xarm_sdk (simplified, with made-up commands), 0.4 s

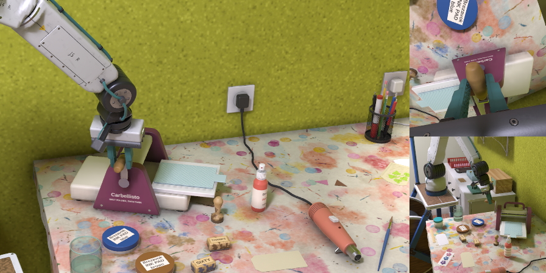R 466 -536 171, 25 -17 -95, 55 84 0, 25. Camera -839 -72 945, 79 -41 -45, -44 -90 5
arm.set_servo_cartesian([466.3, -535.7, 171.3, -179.9, 17.4, 146.7])
arm.set_gripper_position(195)

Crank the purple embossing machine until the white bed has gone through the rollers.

arm.set_servo_cartesian([460.6, -544.4, 170.7, -180.0, 17.4, 146.7])
arm.set_gripper_position(160)
